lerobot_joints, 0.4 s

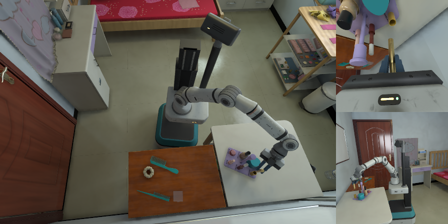R joints -55 38 66 -40 77 -76, 545 458 176, 53 -33 -78, 61 79 9, 16. Torso joints 311. Base. Camera 739 -78 1194, -44 -2 -90, -9 100 2
{"j1.pos": -55.3, "j2.pos": 38.2, "j3.pos": 65.6, "j4.pos": -39.6, "j5.pos": 77.4, "j6.pos": -75.7, "grip.pos": 15, "t1.pos": 310.7, "forward.pos": 0.0, "left.pos": 0.0, "turn_left.pos": 0.0}

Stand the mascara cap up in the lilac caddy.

{"j1.pos": -60.7, "j2.pos": 46.5, "j3.pos": 62.3, "j4.pos": -51.8, "j5.pos": 82.5, "j6.pos": -71.9, "grip.pos": 10, "t1.pos": 310.9, "forward.pos": 0.0, "left.pos": 0.0, "turn_left.pos": 0.0}
